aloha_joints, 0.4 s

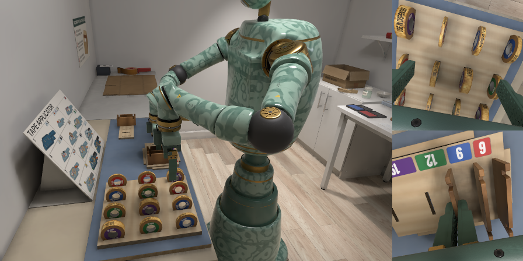R joints 64 13 -84 88 93 -106 105, 424 -17 68, 1 0 -100, -5 100 -1, 4. L joints 65 60 -70 118 110 -112 96, 399 276 170, 0 0 -100, -6 100 0, 110. Torso joints 381. Base. Camera 448 947 602, -17 -89 -43, -99 17 4
[1.133, 1.042, -1.217, 2.065, 1.925, -1.948, 1.669, 1.00, 1.114, 0.232, -1.467, 1.543, 1.617, -1.851, 1.831, 0.04, 0.381, 0.000, 0.000, 0.000]

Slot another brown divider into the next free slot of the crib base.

[1.133, 1.042, -1.217, 2.064, 1.926, -1.948, 1.668, 1.00, 1.107, 0.232, -1.468, 1.536, 1.607, -1.841, 1.821, 0.00, 0.381, 0.000, 0.000, 0.000]
